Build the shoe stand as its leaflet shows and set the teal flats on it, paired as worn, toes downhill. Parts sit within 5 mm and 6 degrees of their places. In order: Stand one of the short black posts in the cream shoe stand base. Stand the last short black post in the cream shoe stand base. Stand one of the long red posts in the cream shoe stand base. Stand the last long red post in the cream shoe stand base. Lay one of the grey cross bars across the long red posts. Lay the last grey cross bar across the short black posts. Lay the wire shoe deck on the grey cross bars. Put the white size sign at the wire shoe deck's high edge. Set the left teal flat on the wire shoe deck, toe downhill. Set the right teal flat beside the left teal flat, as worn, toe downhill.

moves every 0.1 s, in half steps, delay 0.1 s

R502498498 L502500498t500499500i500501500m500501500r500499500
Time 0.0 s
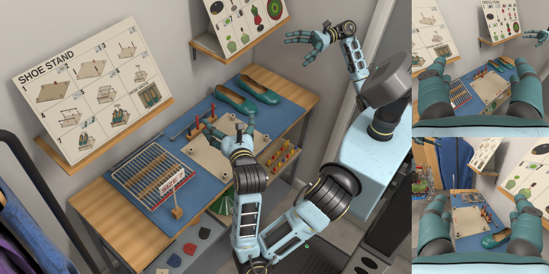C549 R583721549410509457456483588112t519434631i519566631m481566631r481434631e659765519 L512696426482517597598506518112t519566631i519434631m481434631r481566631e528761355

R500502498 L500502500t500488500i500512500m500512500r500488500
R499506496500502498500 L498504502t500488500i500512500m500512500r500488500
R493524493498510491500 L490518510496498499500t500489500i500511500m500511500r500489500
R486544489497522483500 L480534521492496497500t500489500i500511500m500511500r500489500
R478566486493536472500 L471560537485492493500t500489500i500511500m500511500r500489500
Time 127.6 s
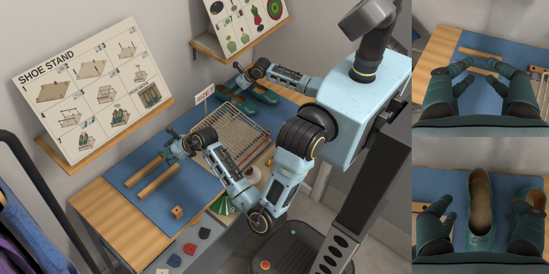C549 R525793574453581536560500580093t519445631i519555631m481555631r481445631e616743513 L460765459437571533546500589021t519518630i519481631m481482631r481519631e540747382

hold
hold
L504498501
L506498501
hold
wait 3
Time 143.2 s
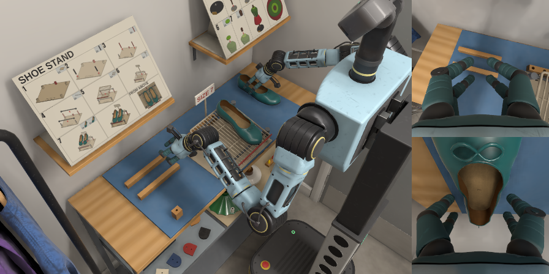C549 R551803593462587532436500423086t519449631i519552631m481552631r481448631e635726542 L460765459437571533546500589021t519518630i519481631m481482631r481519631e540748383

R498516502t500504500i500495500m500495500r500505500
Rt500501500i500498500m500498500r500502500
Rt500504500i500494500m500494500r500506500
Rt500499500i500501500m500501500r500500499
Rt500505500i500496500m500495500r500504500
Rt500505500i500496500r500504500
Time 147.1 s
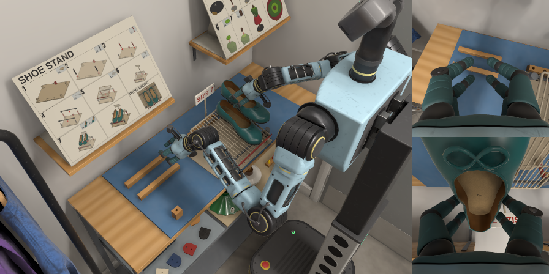C549 R526759521451576542435500424063t519461631i519540631m481536631r481464631e622731534 L460765459437571533546500589021t519518630i519481631m481482631r481519631e541747383

R428524385
R428540395
R434556415500500500500
R445566435
R463564461
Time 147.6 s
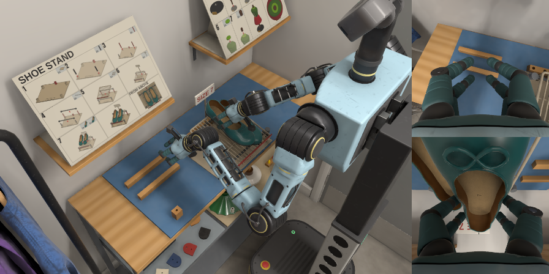C549 R511766500451575545433501426063t519461631i519540631m481536631r481464631e603734518 L460765459437571533546500589021t519518630i519481631m481482631r481519631e541747383

R477556481
R491540494
R498526502
hold
hold
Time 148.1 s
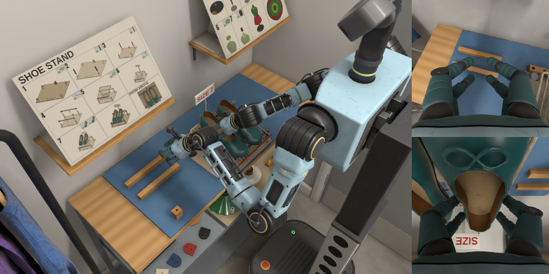C549 R506776496451575545433501426063t519461631i519540631m481536631r481464631e599735511 L460765459437571533546500589021t519518630i519481631m481482631r481519631e541747383

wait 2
R504498501
hold
R506498503
R506498503
R506498503
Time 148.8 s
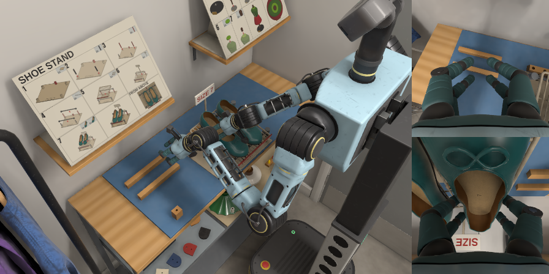C549 R506776496451575544433500426063t519461631i519540631m481536631r481464631e599735511 L460765459437571533546500589021t519518630i519481631m481482631r481519631e541747383

hold
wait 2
R502498500498500500500
R502498502496500501500
R499500504494500501500
R500506502
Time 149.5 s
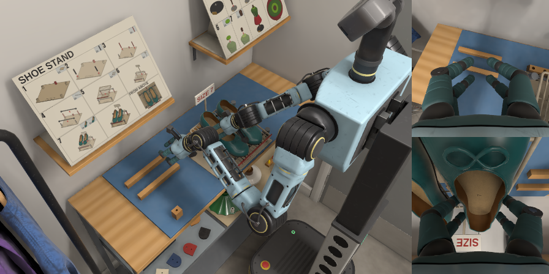C549 R506776497451576544433500426063t519461631i519540631m481536631r481464631e599735511 L460765459437571533546500589021t519518630i519481631m481482631r481519631e541747383

R502510502
R502512502e495498503
R502512502
R502512502
R502510502
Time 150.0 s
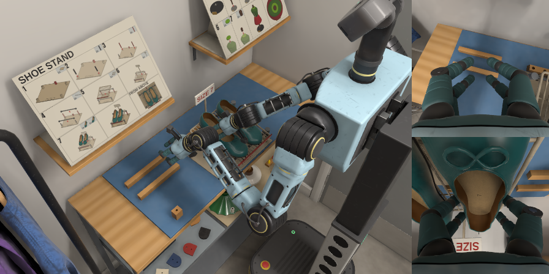C549 R506778497451576542433498426063t519461631i519540631m481536631r481464631e599736512 L460765459437571533546500589021t519518630i519481631m481482631r481519631e541748383

R502508500
R502506500
R504498501
hold
hold
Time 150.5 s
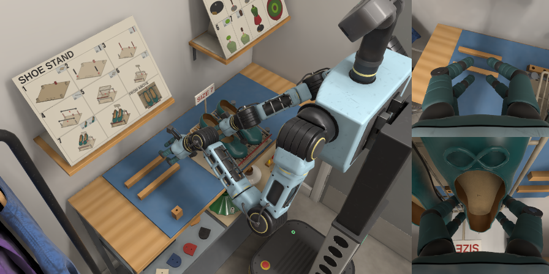C549 R506779497451576543433499426063t518461631i519540631m481536631r481465631e599735512 L460765459437570533546500589021t519518630i519481631m481482631r481519631e540748383

R502498500
hold
hold
hold
Rt500507499i500489499m500488498r500512498
Rt500503500i500496500m500496500r500504500
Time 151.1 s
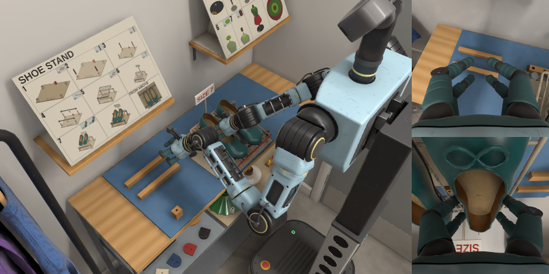C549 R506779497451576542433498426063t519461631i519540631m481536631r481465631e599736512 L460765459437571533546500589021t519518630i519481631m481482631r481519631e540748383

Rt500499500i500501500m500501500r500499500
Rt500497500i500503500m500503500r500497500
Rt500495500i500504500m500504500r500495500
Rt500493500i500506500m500509500r500490500
Rt500496500m500507500r500492500
Ri500501500m500504500r500495500
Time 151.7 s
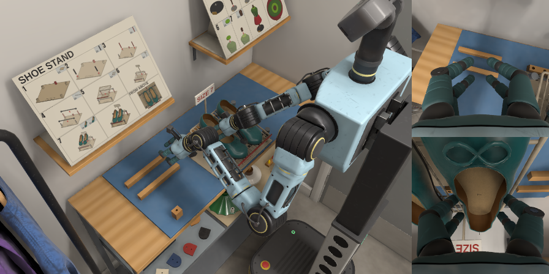C549 R506779497451576542433498426074t519456631i519545631m481542631r481459631e599736512 L460765459437571533546500589021t519518630i519481631m481482631r481519631e540748383

Ri500498500r500499500
R504494499
R507486497
R509466496
R512448492
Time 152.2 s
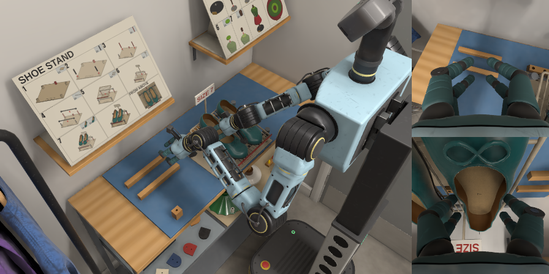C549 R506779497451576542433498426076t519454631i519546631m481545631r481454631e599736512 L460765459437571533546500589021t519518630i519481631m481482631r481519631e540748383

R516434493
R520426493
R531412510502500500500
R540402526504498501500
R548402546
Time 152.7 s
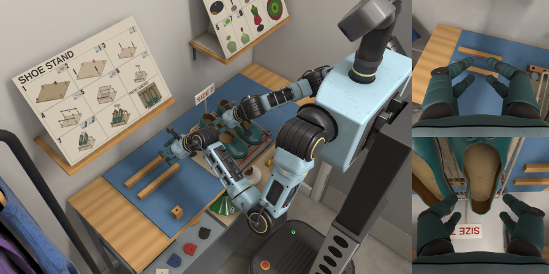C549 R509765496451576542433498425075t519454631i519546631m481545631r481454631e599734515 L460765459437571533546500589021t519518630i519481631m481482631r481519631e540748383

R551410556500500500500
R547428555
R538446546498504500500
R525466531
R515480517
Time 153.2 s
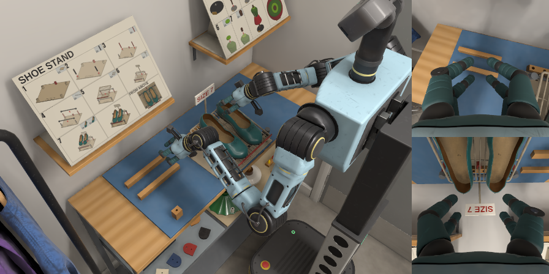C549 R518748506450576542434498425075t519454631i519546631m481545631r481454631e604732524 L460765459437571533546500589021t519518630i519481631m481482631r481519631e540748383

hold
hold
hold
hold
hold
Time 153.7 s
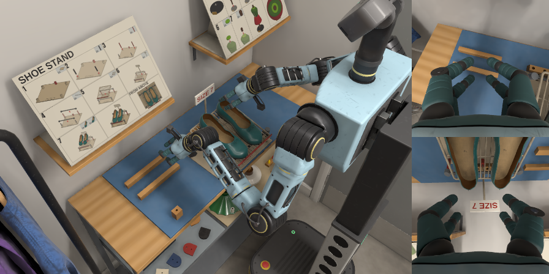C549 R520746508451576542433498426075t519454631i519546631m481545631r481454631e605731526 L460765459437571533546500589021t519518630i519481631m481482631r481519631e540748383

hold
hold
hold
hold
hold
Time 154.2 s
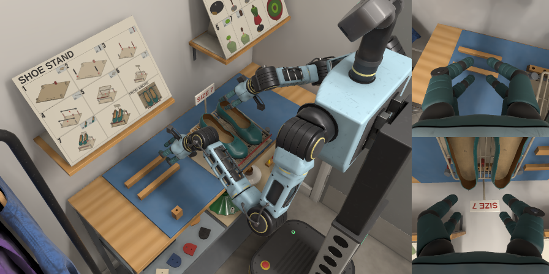C549 R520746508451576542433498426075t519454631i519546631m481545631r481454631e605731526 L460765459437571533546500589021t519518630i519481631m481482631r481519631e540748383

done
